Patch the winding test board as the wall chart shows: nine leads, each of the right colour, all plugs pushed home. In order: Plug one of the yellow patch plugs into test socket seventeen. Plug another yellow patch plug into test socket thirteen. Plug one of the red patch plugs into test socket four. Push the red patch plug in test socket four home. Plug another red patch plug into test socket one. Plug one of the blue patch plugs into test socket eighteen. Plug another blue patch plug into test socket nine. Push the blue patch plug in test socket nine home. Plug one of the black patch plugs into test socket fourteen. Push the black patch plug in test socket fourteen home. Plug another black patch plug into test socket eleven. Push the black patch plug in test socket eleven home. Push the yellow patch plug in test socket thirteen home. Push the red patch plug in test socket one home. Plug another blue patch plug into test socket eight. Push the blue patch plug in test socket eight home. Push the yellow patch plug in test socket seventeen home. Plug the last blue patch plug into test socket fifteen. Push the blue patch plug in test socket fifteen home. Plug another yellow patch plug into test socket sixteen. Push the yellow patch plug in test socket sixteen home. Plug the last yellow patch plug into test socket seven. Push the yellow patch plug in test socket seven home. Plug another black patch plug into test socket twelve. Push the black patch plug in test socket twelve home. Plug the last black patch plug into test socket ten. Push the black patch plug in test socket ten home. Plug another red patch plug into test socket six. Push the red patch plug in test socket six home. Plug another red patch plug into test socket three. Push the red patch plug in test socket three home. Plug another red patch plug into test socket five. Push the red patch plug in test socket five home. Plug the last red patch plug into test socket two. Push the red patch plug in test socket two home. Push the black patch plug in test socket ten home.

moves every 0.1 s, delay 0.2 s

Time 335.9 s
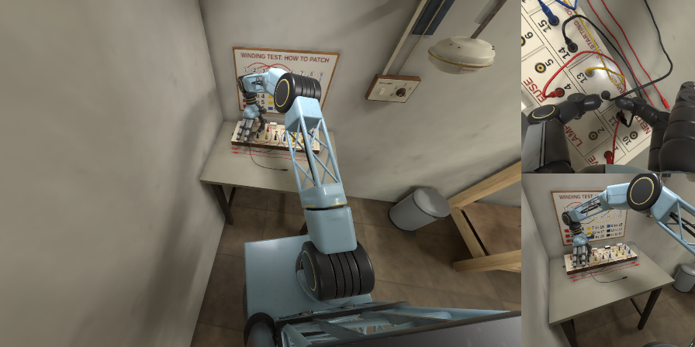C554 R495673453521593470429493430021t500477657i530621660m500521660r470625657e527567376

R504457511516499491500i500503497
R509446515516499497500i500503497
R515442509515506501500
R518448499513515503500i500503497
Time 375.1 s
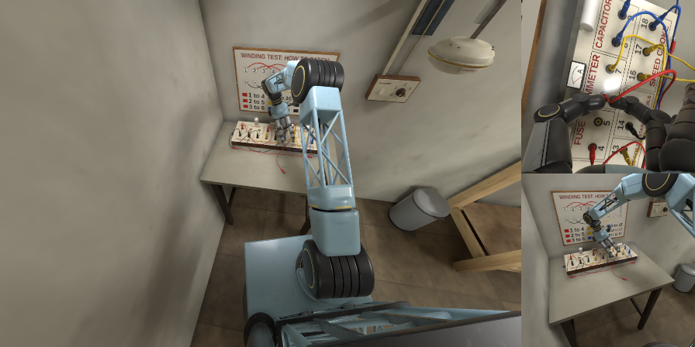C554 R540675463537592486503484401004t500483658i530623658m500510661r470624657e540557372

R500500499t500516490i500492506r500492506
Rt500517490i500492505r500492506
R500503499i500492505m500478485r500492505
R500506499i500492505r500492505
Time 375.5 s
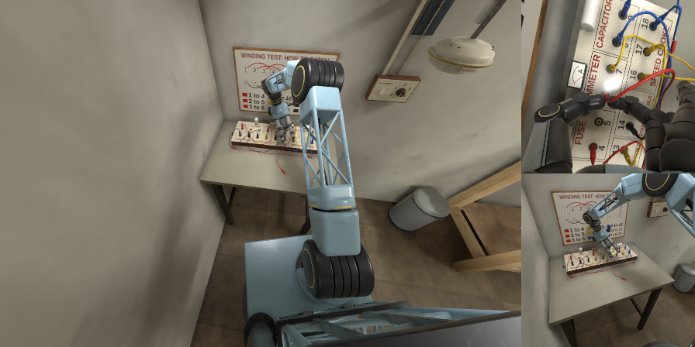C554 R540675463537592487503485401002t500484659i530612666m500509660r470613665e540557372

R500508498i500493504r500492505
R501511498i500493504r500492504
R501512498i500493504r500492504
R501513498i500494503r500493504
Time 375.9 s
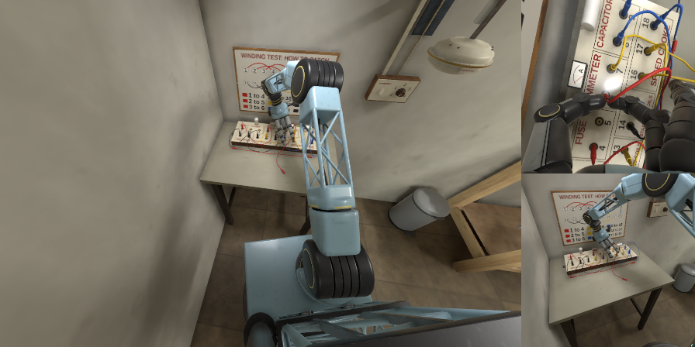C554 R540675464537592487503485401002t500484659i530604671m500509660r470605671e540558373

R500510498i500494503
Ri500495503r500495503
hold
hold
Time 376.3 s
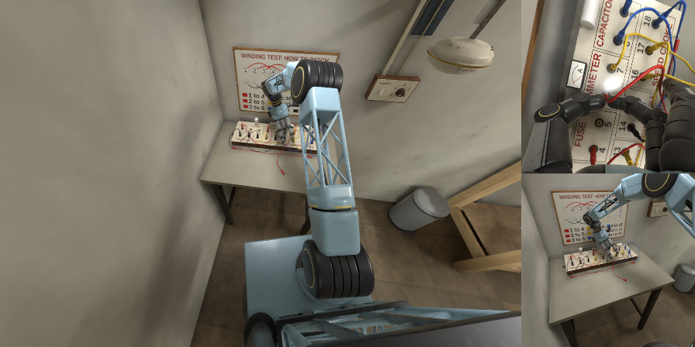C554 R540677464537592487502485401002t500484658i530597675m500509659r470598675e540558373

hold
hold
hold
R501504498
